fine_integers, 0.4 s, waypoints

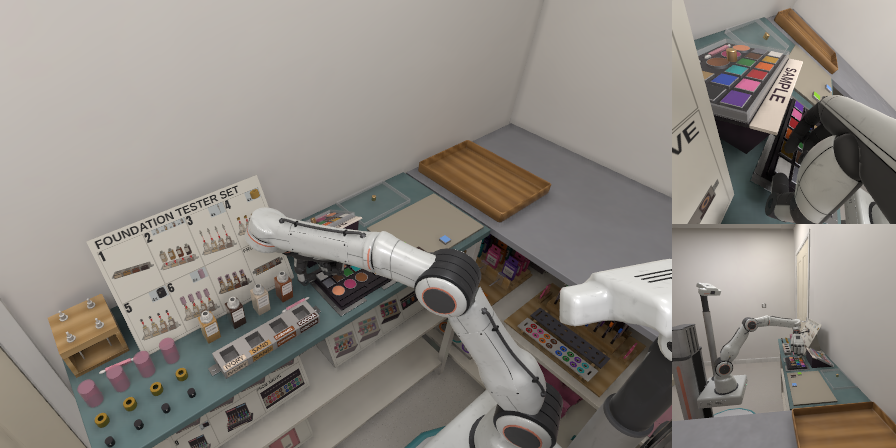R 639 105 14, -6 -5 -100, -4 -100 5, 19, tips 24 39 155, 24 97 157, 9 62 98, -14 57 88, -31 56 79. Base. Camera -45 585 930, 60 -46 -66, -61 -79 0
63858,10536,1386,30865,-694,-836,1935,2355,3893,15494,2375,9679,15651,912,6237,9839,-1387,5727,8796,-3066,5637,7943,0,0,0

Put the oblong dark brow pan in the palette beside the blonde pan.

62849,7600,3718,30802,1974,-583,1754,2448,3925,15493,2467,9438,15655,912,6137,10539,-1381,5728,9200,-3066,5637,8143,-9,-2,-4
